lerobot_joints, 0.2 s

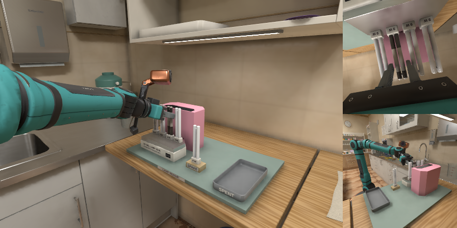R joints -8 -10 113 -68 33 79, 731 -19 178, 84 -39 -38, 42 91 0, 33. Camera 20 -277 401, 91 31 -28, 32 -95 -2
{"j1.pos": -8.0, "j2.pos": -10.1, "j3.pos": 112.9, "j4.pos": -68.5, "j5.pos": 32.6, "j6.pos": 78.8, "grip.pos": 30}

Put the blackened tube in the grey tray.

{"j1.pos": -7.8, "j2.pos": -9.8, "j3.pos": 112.8, "j4.pos": -68.7, "j5.pos": 32.4, "j6.pos": 79.0, "grip.pos": 30}
